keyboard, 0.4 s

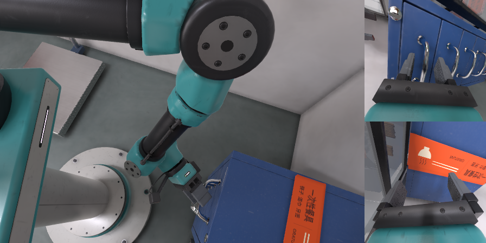R 281 490 -163, 0 100 0, -10 0 99, 94. L 47 636 14, 62 34 -71, -35 93 13, 46. Camera 1189, 0 93 36, 100 1 0

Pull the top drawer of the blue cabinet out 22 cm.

L> d3 f2 s3
